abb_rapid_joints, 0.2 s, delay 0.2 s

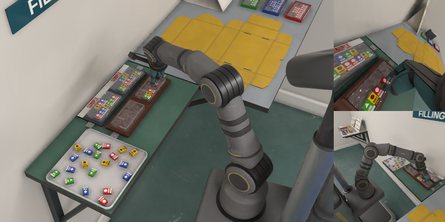R joints 21 21 -16 91 -16 52 73, 439 -308 842, 17 20 -97, -13 -97 -22, 4, tips 13 28 104, 13 53 105, 6 37 56. Torso joints 374. Base. Camera 72 717 1829, 21 -66 -72, -95 -31 1
MoveAbsJ [21.4,21.0,-16.3,91.2,-15.7,51.8,73.3], vmax, fine, tool0;
g_MoveTo 3.9;
Set_thumb [12.6,28.2,104.3];
Set_index [12.8,52.9,105.1];
Set_middle [5.7,36.5,55.9];
Set_torso [373.7];
Set_base [0.0,0.0,0.0];

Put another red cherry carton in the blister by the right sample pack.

MoveAbsJ [20.9,20.7,-16.4,92.1,-16.4,50.9,74.0], vmax, fine, tool0;
g_MoveTo 0.0;
Set_thumb [13.5,32.9,102.6];
Set_index [14.1,47.9,103.3];
Set_middle [5.6,36.5,56.6];
Set_base [0.0,-0.1,0.0];
